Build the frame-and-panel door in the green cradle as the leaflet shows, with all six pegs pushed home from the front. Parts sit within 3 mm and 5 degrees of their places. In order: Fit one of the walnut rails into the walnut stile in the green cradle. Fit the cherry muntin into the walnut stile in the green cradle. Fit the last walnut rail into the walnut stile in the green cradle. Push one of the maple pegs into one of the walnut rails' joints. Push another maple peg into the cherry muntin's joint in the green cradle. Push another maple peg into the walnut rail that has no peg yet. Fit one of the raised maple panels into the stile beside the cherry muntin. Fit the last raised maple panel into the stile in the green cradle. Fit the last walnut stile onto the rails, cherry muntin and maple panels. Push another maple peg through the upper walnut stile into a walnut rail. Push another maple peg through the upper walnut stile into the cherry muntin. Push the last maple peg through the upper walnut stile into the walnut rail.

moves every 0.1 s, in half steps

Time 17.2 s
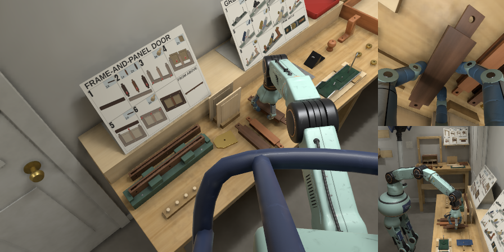C555 R555745435500600502425501434048t500467647i527517647m473517647e559654353

R451434464523562508500
R433442454528578513500
R426454452530582519500
R425462452528584525500
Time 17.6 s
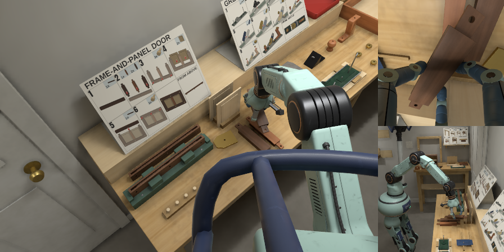C555 R540734426496597525401500487048t500467647i527517647m473517647e553628341

R423466453525582530500
R421468454523578537500
R419470456521576546500
R424470457519572553500
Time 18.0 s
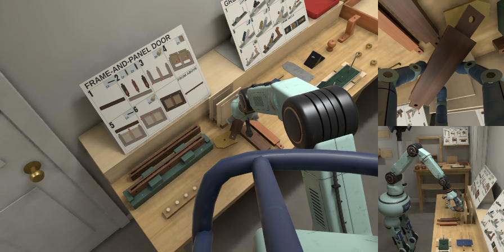C555 R523727417489588546414469540048t500467647i527516647m473517647e546614328

R431472461516566556500
R446478469511550547500
R461484480506532536500
R467488484505524532500
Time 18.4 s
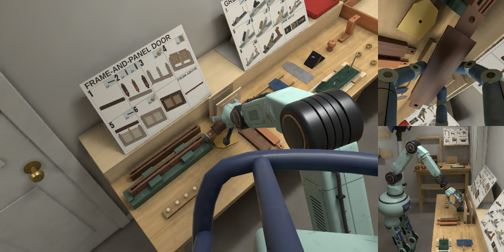C555 R512722411480579558446442561048t500467647i527516647m473517647e544609321

R467488484505522532500
R463484479504528538500
R456478475505536555500
R451474472503540572500
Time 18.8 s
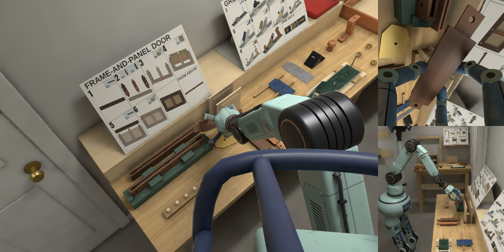C555 R503718407469567567485427567048t500467647i527516647m473517647e542606318

R453472474501538579500
R456472477500532581500
R463474479496524582500
R469478484494518583500
